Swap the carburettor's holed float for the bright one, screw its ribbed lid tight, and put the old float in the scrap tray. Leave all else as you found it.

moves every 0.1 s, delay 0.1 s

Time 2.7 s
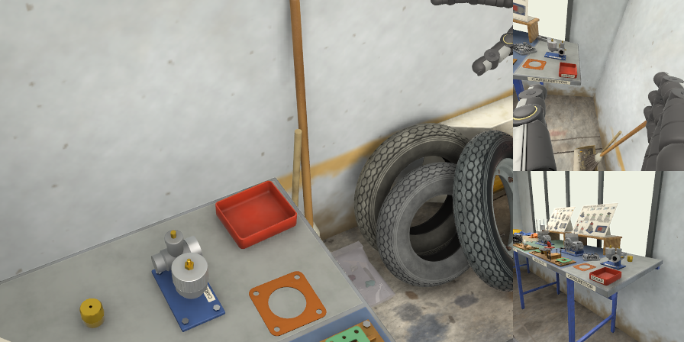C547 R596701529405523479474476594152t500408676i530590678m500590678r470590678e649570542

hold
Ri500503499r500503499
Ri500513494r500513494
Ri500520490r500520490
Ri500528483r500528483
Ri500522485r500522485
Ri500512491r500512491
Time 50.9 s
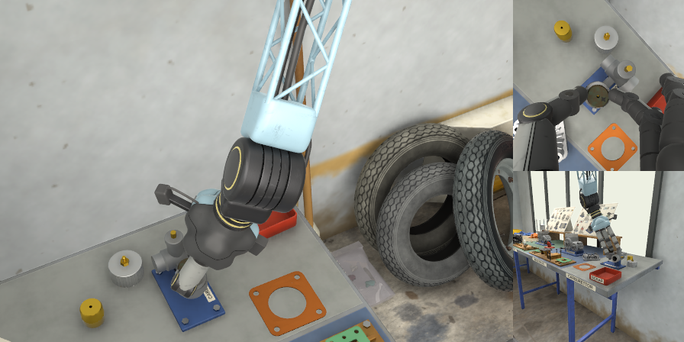C547 R480735428460589520535494594030t500472676i530597676m500525678r470596676e550587476

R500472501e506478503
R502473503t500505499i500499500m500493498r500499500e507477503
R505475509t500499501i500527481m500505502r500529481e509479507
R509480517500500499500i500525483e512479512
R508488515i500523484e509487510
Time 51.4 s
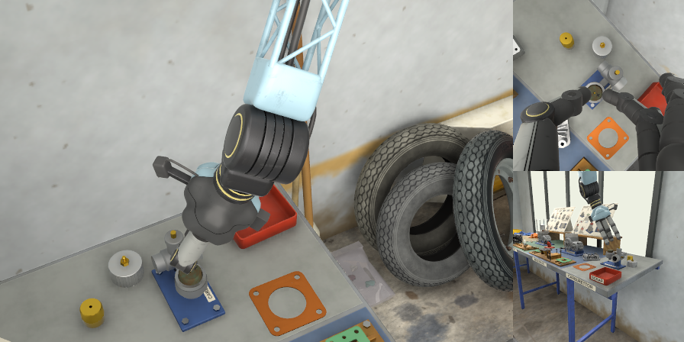C547 R480722429460589521535494594017t500477675i530602673m500517676r470601673e554576479

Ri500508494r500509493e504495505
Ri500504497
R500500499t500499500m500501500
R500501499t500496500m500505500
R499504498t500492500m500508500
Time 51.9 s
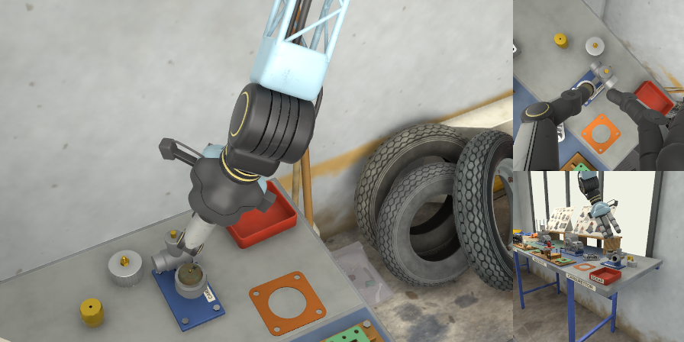C547 R482719433461590520535494594025t500475676i530625657m500523678r470625657e556573481

R496512493499499501500t500492500m500508500
R495517490498499501500m500506500
R495522490498499501500
R495525491498499501500
R497526493
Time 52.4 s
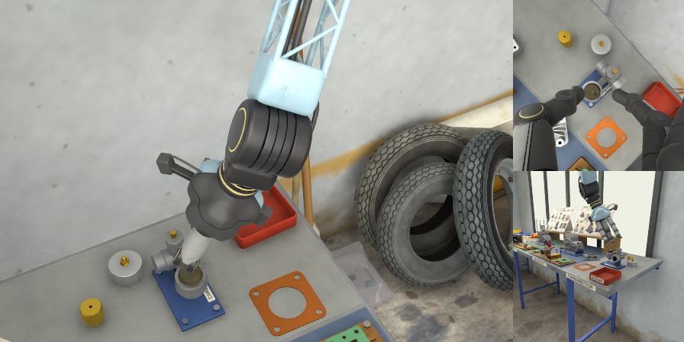C547 R481725430460590518534496594042t500467676i530625657m500532678r470625657e554578480

R499525496
R500520498e497520501
R500517499
R500512500
R500508500t500501500
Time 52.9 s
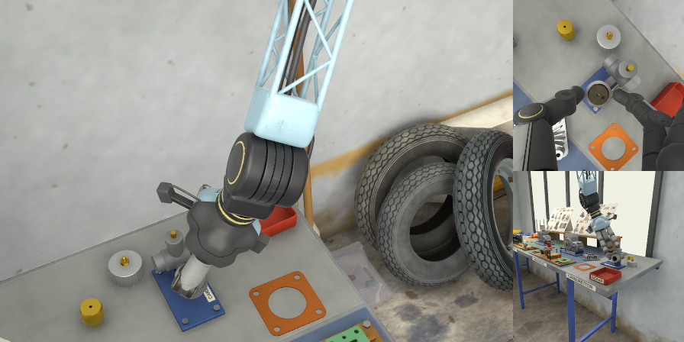C547 R480737428459590517533497594043t500466676i530625657m500532678r470625657e551589479

R500504500t500504500m500496500
Rt500505500m500495500
Rt500505500
Rt500505500m500495500
Rt500500501m500495500
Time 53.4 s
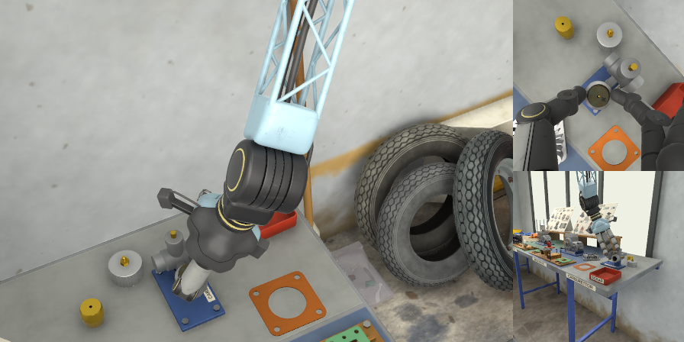C547 R480739428459590517533497594034t500470676i530625657m500528678r470625657e551591479

R501500500t500499500m500495500
Rt500504499i500499501m500495499r500499501
Rt500510497i500495504m500488496r500496504
Rt500515495i500493506m500481493r500492507
Ri500493506m500481493r500491507
Rt500514496i500492506m500480493r500492507
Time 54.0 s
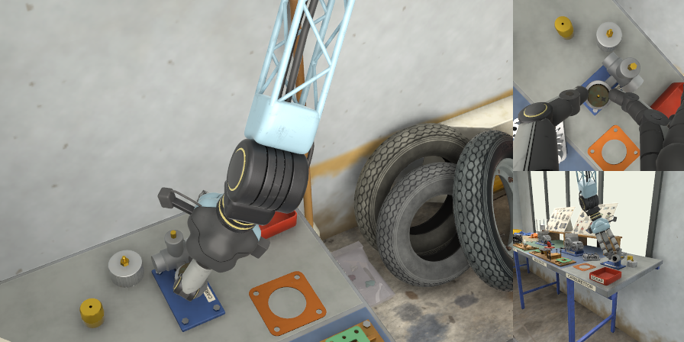C547 R480739428459590517533497594029t500473675i530621660m500525678r470621660e551591479

Ri500492506r500492506
Ri500492506m500479493r500492505
Ri500492505r500492505
R500500500i500492505r500493504
R499499500r500492504
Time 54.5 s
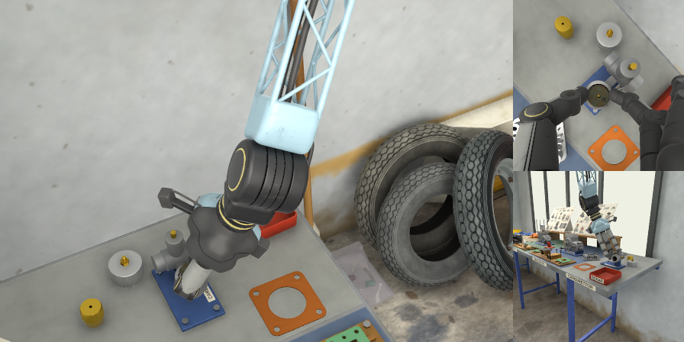C547 R480739428459590517533497594028t500474675i530609669m500525678r470608670e551591479

R499498500t500512496i500494503m500480493r500493504
R500496500t500508498i500495503m500486496r500493504
R500494500t500505499i500495503m500490497r500494503
R500491500i500496502r500497501
R500486500i500498501r500498500
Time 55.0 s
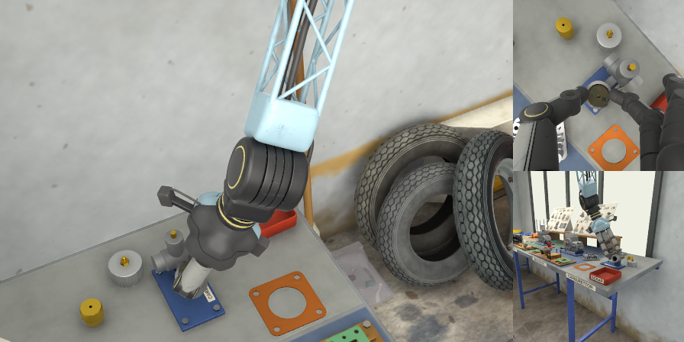C547 R480738428459590517533497594029t500473676i530601674m500526678r470598675e551590479

R500481500r500498500
R500477500i500499500
R500474500
R501474502e507479504
R503475507i500498501m500491497e509479507
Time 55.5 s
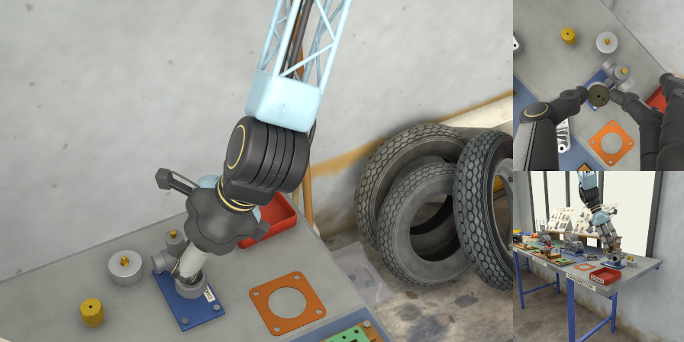C547 R480728428459590517533497594029t500473676i530597676m500526678r470594676e553581479

R509479515e512480512
R513482524e516480519
R520489534
R523493543
R527497547
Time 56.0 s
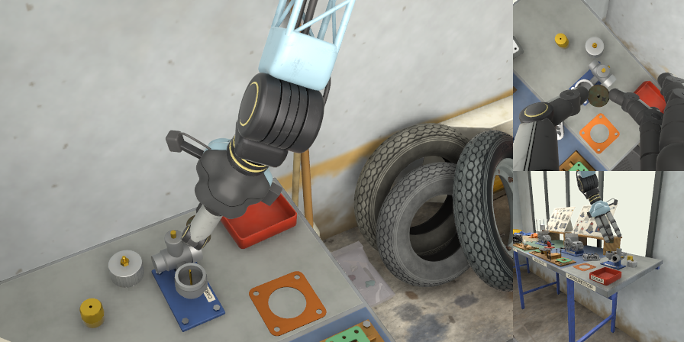C547 R485718437459589517533497594030t500473676i530595676m500526678r470594676e560571487

R527499547e528490533
R527504546e528496533
R525510544e525502531
R522519539e520511528
R519527532e515520525
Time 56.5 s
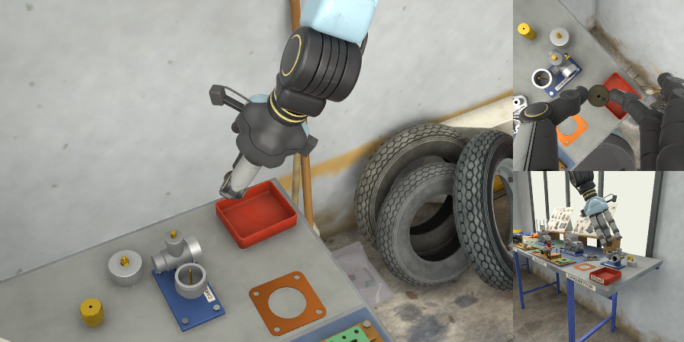C547 R498719460459589517533497594030t500473676i530595676m500526678r470594676e573567503

R515533525e510527521
R510530518500500500500e506527515
R507523510
R504514505
R501506501
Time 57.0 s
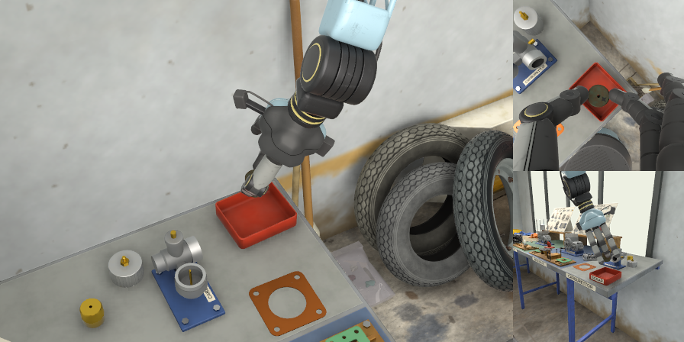C547 R505733471459590517533497594030t500473676i530595676m500526678r470594676e578579512

hold
hold
hold
R500503500
R499507500
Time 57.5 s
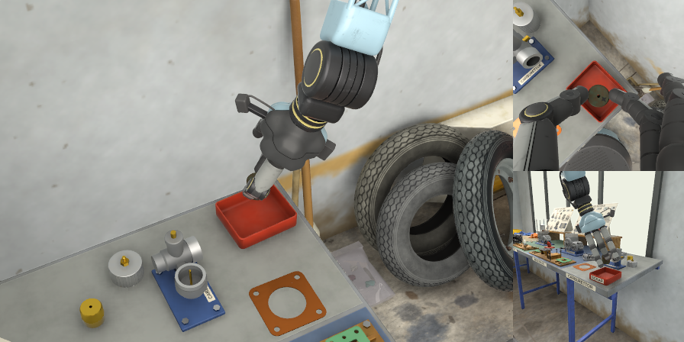C547 R506735472459590517533497594030t500473676i530595676m500526678r470594676e578580512

R499514501
R499519501
R499524501
R499525501
R500523500e498524502
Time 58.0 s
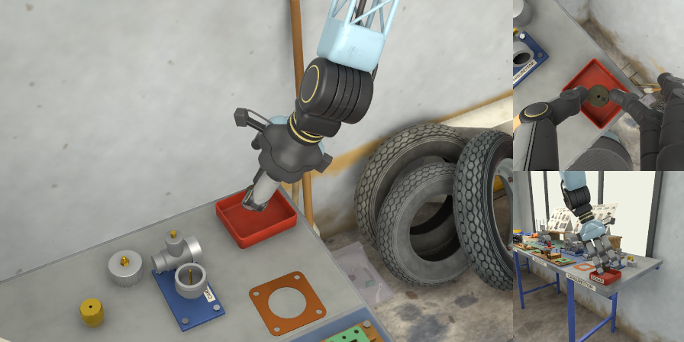C547 R505743472459590517533497594030t500473676i530595676m500526678r470594676e576587512

R500519500t500505499m500493498e499521502
R500513499t500502499m500498499e500515502
R500508500t500499500m500501500
R500504500
Rt500499500
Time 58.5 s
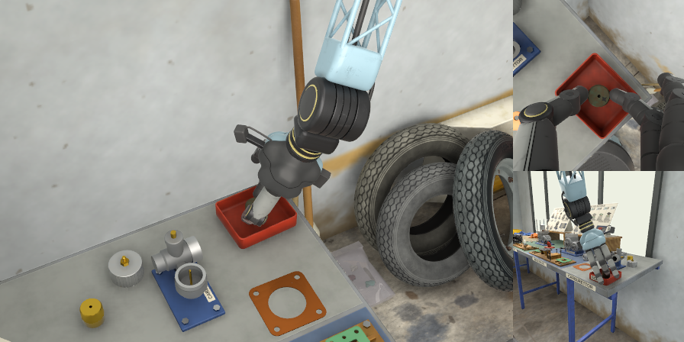C547 R505751472459590517533497594032t500472676i530595676m500527678r470594676e576596513

Rt500499500m500501500
Rt500496500i500502499m500503500r500502499
Rt500492500i500511494m500507500r500511495
Rt500490500i500517491m500508500r500516491
R500497500t500493500i500518489r500521488
R500493500i500515490r500519487
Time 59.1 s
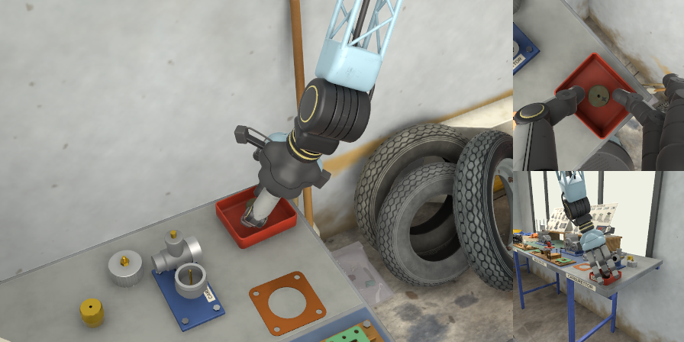C547 R505751472459590517533497594045t500465676i530605672m500533678r470603672e576596513

R499487499500499500500i500511491r500514490
R497481497i500511491
R492475493500497500500i500508493r500504497
R487471488500495500500
R481468483501492500500e492469485
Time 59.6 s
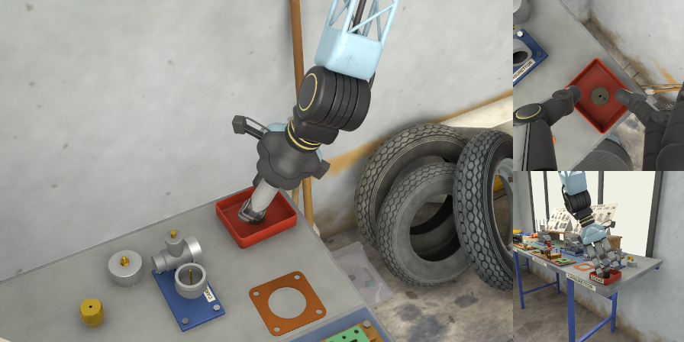C547 R504744471459590516531497595051t500462676i530622659m500536678r470624658e575589512

R476467479501490500500i500503497r500501499e488467478
R472468475500489500500e486467474
R468470471500487500500r500502498e484468470
R466475469501486500500e482474467
R464479469501486500500e481478465
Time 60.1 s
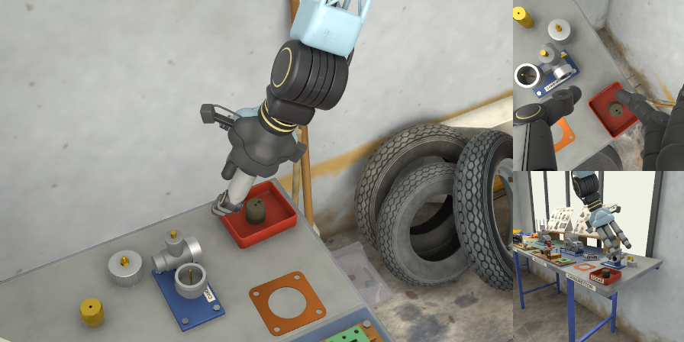C547 R491728460456589509514497599051t500462676i530622659m500536678r470623659e569573501

R463486468501486500500
R463492467500486500500
R463501466501486500500
R462507466501487500500e475507459
R462514466501487500500e475513458
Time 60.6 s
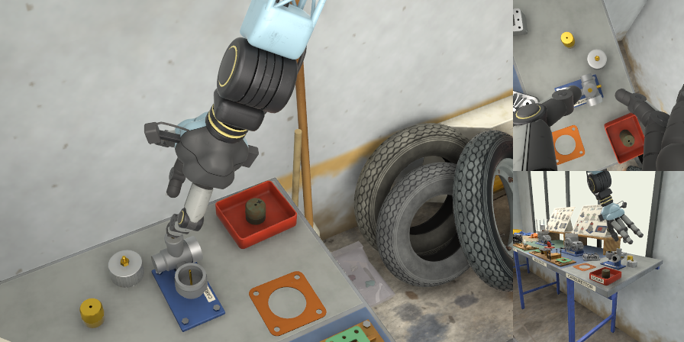C547 R472722444455589500490495599052t500462676i530622659m500536678r470623659e558566481

R464518468500487501500e475516454
R467519472500489501500r500503497e476515449
R472519476501491501500e480517454
R476517481501493501500e486520470
R481515487501495501500e492524492
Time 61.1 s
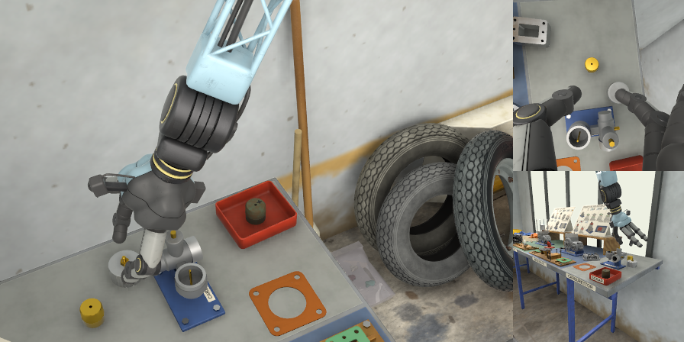C547 R455731428456589491470494595052t500462676i530622659m500536678r470623659e545573457

R487512492500497500500e497523509
R492509496e500518514
R496505499e500510507
Re500503501
hold
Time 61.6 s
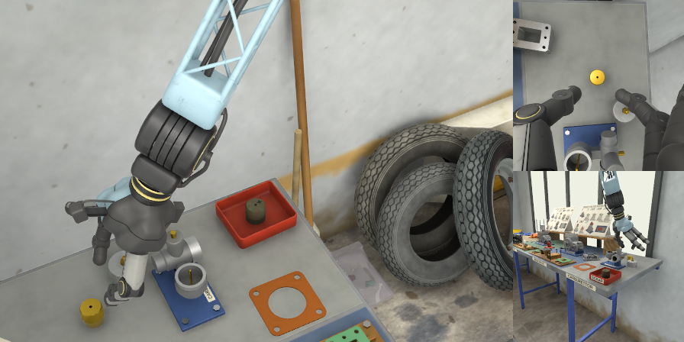C547 R449737424457589489465494593052t500462676i530622659m500536678r470622659e543583457

hold
hold
R498504499t500503500i500502498m500497500r500502498
R496508499t500503499m500496499
R493515498t500511497i500500499m500483496r500499500
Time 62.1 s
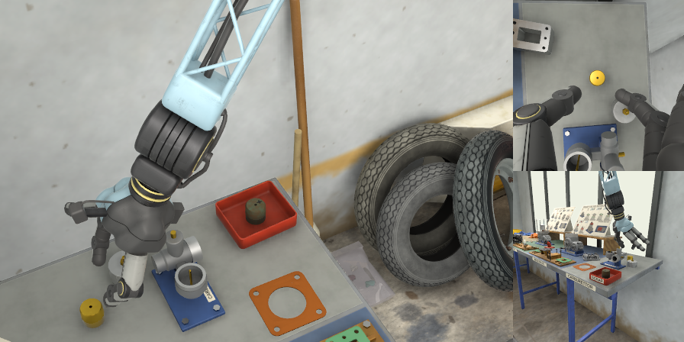C547 R449737424456589489465494593051t500462676i530622659m500536678r470622659e543583457

R490519498t500503500i500503497m500498500r500503497
R489524496t500506499i500503498m500492498r500503497
R488525496t500498501i500505496m500506502
R489522496i500505496m500504501r500505496
R491518498
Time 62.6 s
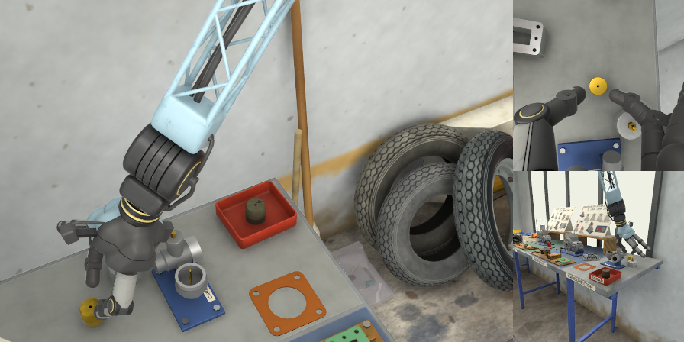C547 R444747422457589489465494593035t500469675i530622659m500527677r470620662e542596458

R493511498i500501499
R497508499i500501499r500504496
R498503499
hold
Rr500504496
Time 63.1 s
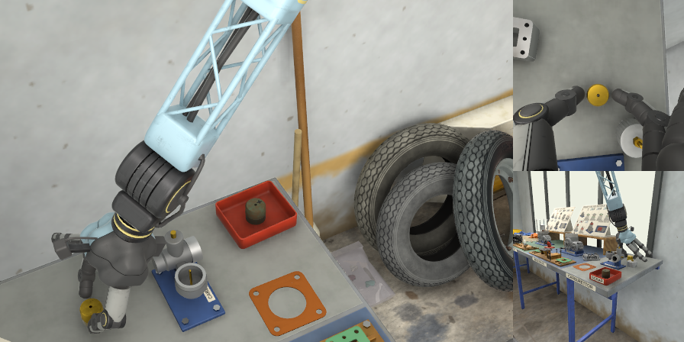C547 R441753422457589489465494593041t500467676i530623658m500531678r470622659e541604458

hold
hold
Rt500503500m500497500r500503497
Rt500504500m500496500
Rt500504500m500496500
Rt500504500m500496500
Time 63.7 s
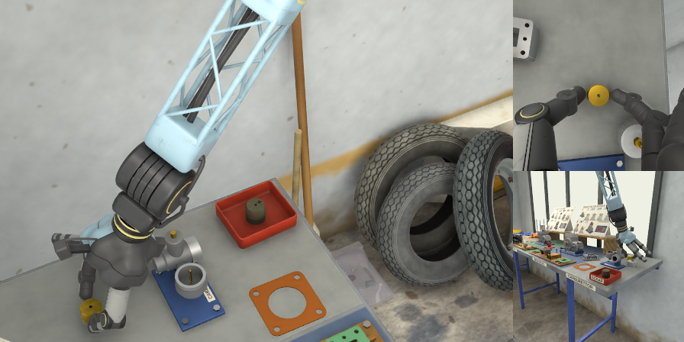C547 R441753421456589489465494593036t500469676i530623658m500528678r470621660e541604458

Rt500504500m500496500
Rt500504500m500496500
Rt500502500i500501499m500496499
Rt500506498i500498502m500488496r500501499
Rt500511496i500494505m500481493r500497503
Rt500513496i500491507m500481493r500493505
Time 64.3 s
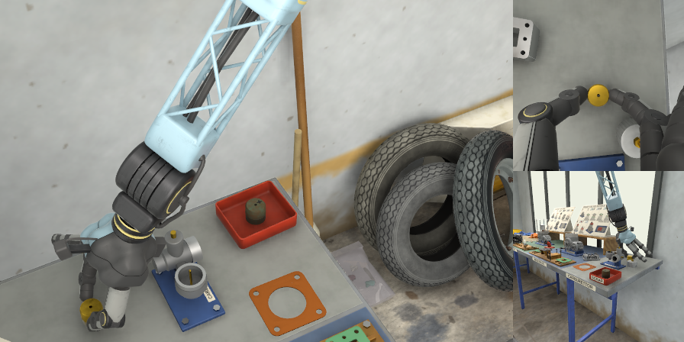C547 R441753421456589489465494593030t500472676i530622660m500525678r470620661e541604457

R500498500t500514495i500491507m500480493r500492506
R500494500t500513496i500494505r500492506
R500489500i500497502r500492505
R500482500
R501476501500501500500i500498501r500497502
